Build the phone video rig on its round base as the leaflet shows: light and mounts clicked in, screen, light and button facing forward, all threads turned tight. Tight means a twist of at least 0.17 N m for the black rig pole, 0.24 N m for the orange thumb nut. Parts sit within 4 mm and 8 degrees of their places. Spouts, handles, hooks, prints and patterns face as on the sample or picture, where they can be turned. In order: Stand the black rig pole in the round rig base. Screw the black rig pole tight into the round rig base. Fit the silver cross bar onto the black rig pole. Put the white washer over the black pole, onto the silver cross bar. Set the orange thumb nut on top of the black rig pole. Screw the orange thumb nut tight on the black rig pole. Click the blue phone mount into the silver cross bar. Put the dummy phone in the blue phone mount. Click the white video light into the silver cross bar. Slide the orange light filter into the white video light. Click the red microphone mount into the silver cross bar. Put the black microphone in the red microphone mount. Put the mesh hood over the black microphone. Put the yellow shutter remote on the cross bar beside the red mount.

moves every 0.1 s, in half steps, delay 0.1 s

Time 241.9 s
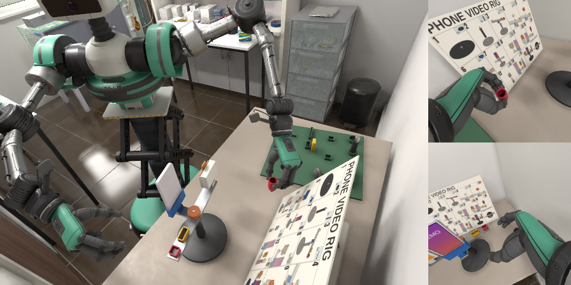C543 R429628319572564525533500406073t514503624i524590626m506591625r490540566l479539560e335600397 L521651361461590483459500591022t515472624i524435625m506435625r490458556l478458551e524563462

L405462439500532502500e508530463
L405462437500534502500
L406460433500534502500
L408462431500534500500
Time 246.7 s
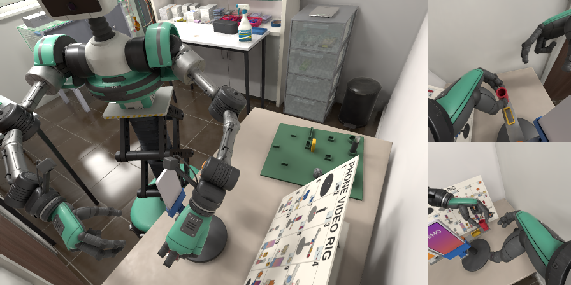C543 R429628319572564525533500406073t514503624i524590626m506591625r490540566l479539560e335600397 L459639312460591513539504592020t517471624i525436625m506436625r490457556l478458551e499612409

L500492500
L500488500
L500488500t504473490i497513496m500513495
L500488500t505471489i497514496m500514494
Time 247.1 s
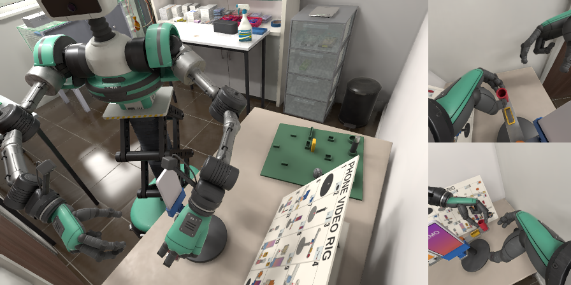C543 R429628318572564526533501406073t514503624i524590626m506591625r490540566l479539560e335600397 L459638312461591515539502592020t515471624i525436625m506436625r490457556l478458551e499611408

Lt505469488i497514495m499515493
hold
hold
Lt503484495i499507498m501507497
L502488500t501500500i501500500m501500500
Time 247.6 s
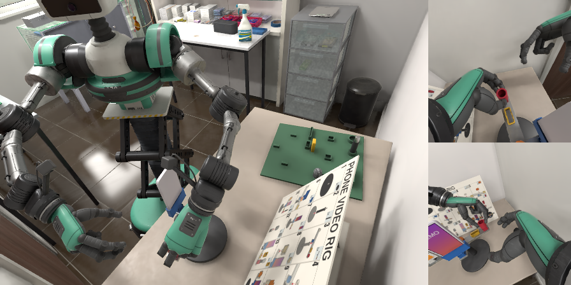C543 R429628318572564526533501406073t514503624i524590626m506591625r490540566l479539560e335600397 L459638312461591515539502592020t514471624i524436625m505437625r490457556l478458551e499611409

Lt500501500i500499500m501499500
Lt500501500i500498500m500498500
Lt501501500i500498500m500498500
Lt501502500i500497500m500497500
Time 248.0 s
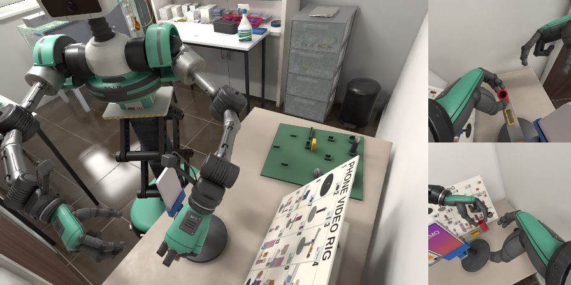C543 R429628319572564525533500406073t514503624i524590626m506591625r490540566l479539560e335600397 L459636312460591514539503592025t514474624i525434626m506434625r490457556l478458551e499611408

Lt501507500i500493500m500492500r500502503l500502502
L500500500t500507500i499492500m500492500r500503504l500501503
L506486499r500502507l501502505
L513470497l500500504
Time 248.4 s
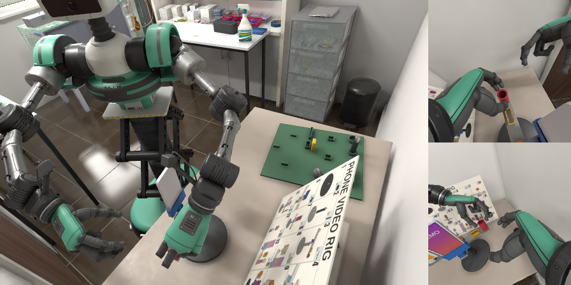C543 R429628318572564526533501406073t514503624i524590626m506591625r490540566l479539560e335600397 L459636312460591514539502592039t515480624i524426626m506426625r490459559l478459554e499610408

L518458494r500500504l500501502
L520458494l500500502
L522474503500494502500r500500502
L524492511500486502500r500500502l500500502
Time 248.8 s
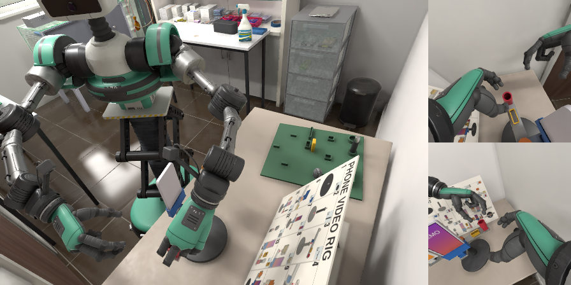C543 R429628318572564525533500406073t514503624i524590626m506591625r490540566l479539560e335600397 L463628311460591514538502592042t515481624i524425626m506425625r490460564l478460557e499607407

L535506526502476502500e547506547
L549508537502470502500
L558510545502464502500l501501501
L561508548500462502500
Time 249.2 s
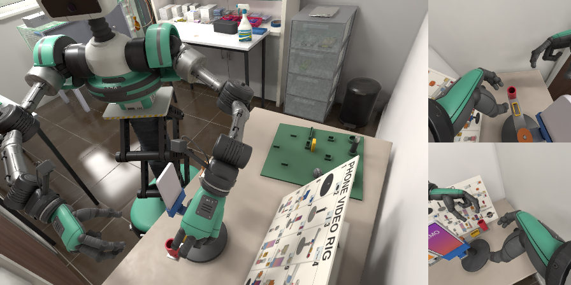C543 R429628318572564526533501406073t514503624i524590626m506591625r490540566l479539560e335600397 L471630316457590507522502598042t515481624i524425626m506425625r490460566l478460559e510608419

L561506548500460502500
L562506546501460504500
L560506546501460504500
L560506546501462504500
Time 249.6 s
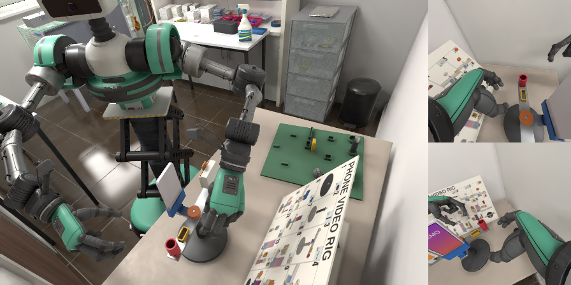C543 R429628319572564526533500406073t514503624i524590626m506591625r490540566l479539560e335600397 L483631325455589495493502600042t515481624i524425626m506425625r490460566l479461560e521601436

L559506548500462502500
L559506548500462502500
L559504548500462502500
L561504548499460504500e495388544
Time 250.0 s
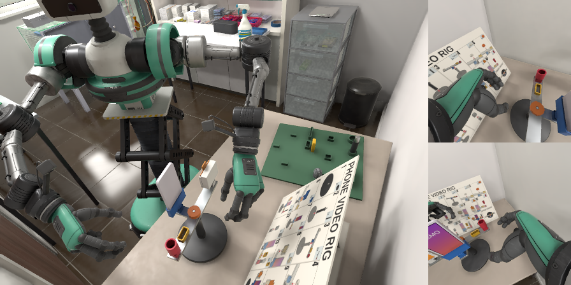C543 R429628319572564526533500406073t514503624i524590626m506591625r490540566l479539560e335600397 L495633334456588483467502594042t515481624i524425626m506425625r490460566l479461560e526578450

L561504548499460504500
L561504548499460504500
L560504546499460504500
L560504546499460504500
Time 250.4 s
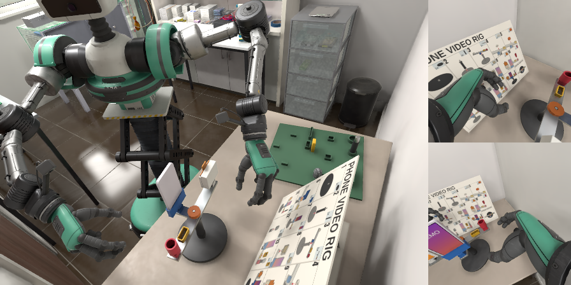C543 R429628318572564526533501406073t514503624i524590626m506591625r490540566l479539560e335600397 L508634343461587470442501581042t515481624i524425626m506425625r490460566l479461560e524562458

L560504546499460504500
L560504546500460502500
L557504547498460502500
L557504547498460502500
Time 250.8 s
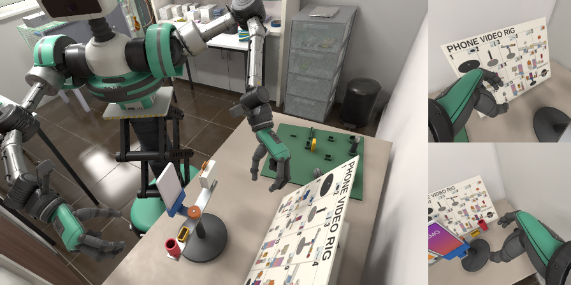C543 R429628319572564526533500406073t514503624i524590626m506591625r490540566l479539560e335600397 L520635352469586460421501562042t515481624i524425626m506425625r490460566l479461560e522559465

L558504545497460503500
L558504545500460502500
L558506545500460502500
L558506545498460502500
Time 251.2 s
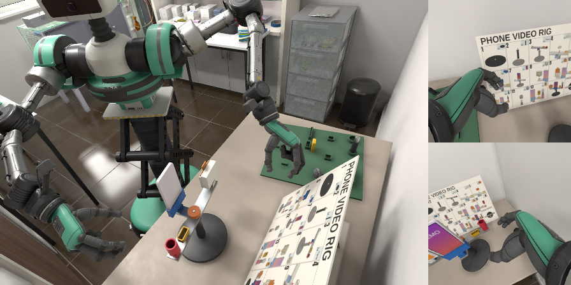C543 R429628319572564526533500406073t514503624i524590626m506591625r490540566l479539560e335600397 L533636361481585451407500537042t515481624i524425626m506425625r490460566l479461560e521558471

L558506545498460502500
L558504545498460502500
L558504545498460502500
L556506543498460500500
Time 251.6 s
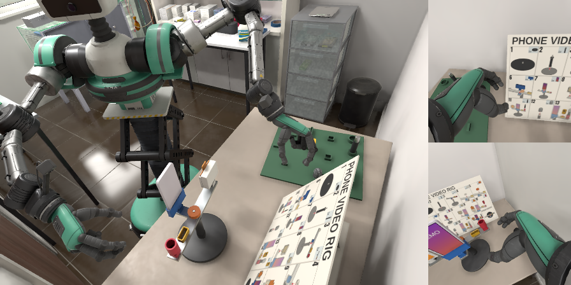C543 R429628319572564525533500406073t514503624i524590626m506591625r490540566l479539560e335600397 L545637370494584446400500510042t515481624i524425626m506425625r490460566l479461560e520557474

L556508543498460500500
L556508543498460500500
L558508545498460500500
L558508545498462500500
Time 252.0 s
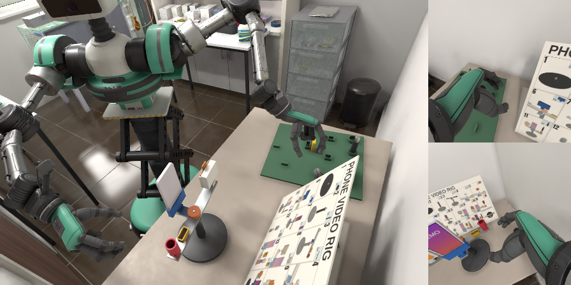C543 R429628318572564525533500406073t514503624i524590626m506591625r490540566l479539560e335600397 L558638378510583445402500482042t515481624i524425626m506425625r490460566l479461560e521558474

L564508546498468500500
L573510552498476500500
L583512561498486500500
L590518566
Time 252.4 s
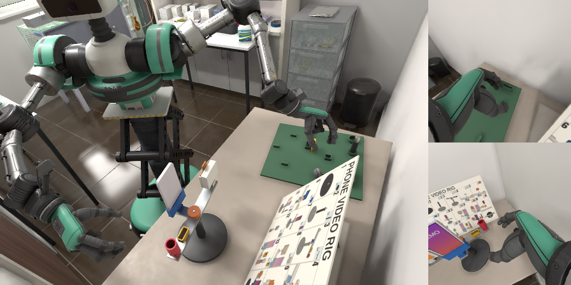C543 R429628318572564525533501406073t514503624i524590626m506591625r490540566l479539560e335600397 L572640388521582447408499462042t515481624i524425626m506425625r490460566l479461560e520558475

L594520567
L594524567
L590532566
L585540563
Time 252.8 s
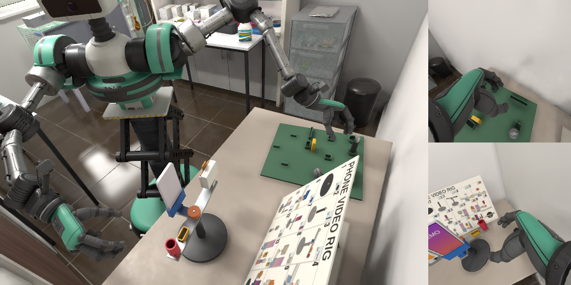C543 R429628319572564525533500406073t514503624i524590626m506591625r490540566l479539560e335600397 L591645402522582447408499461042t515481624i524425626m506425625r490460566l479461560e520559477

L574550555
L560558544
L537554526
L518542512e512536492
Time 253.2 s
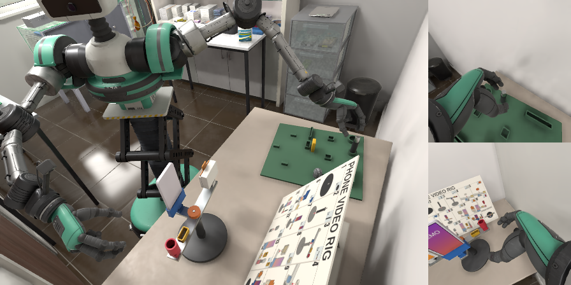C543 R429628319572564525533500406073t514503624i524590626m506591625r490540566l479539560e335600397 L606656412521582446408499461042t515481624i524425626m506425625r490460566l479461560e523566473

L503522503e506522501
hold
hold
hold
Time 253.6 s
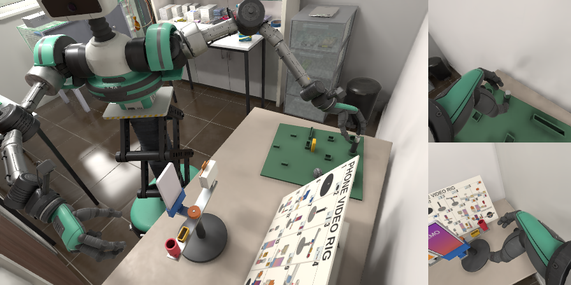C543 R429628319572564525533500406073t514503624i524590626m506591625r490540566l479539560e335600397 L607660413522582446408499461042t515481624i524425626m506425625r490460566l479461560e524569474

hold
L501514494502498500500t500497500i500503500m501503500
L505528487t500495500i500506500m501505500
L508534483t500495500m500505500
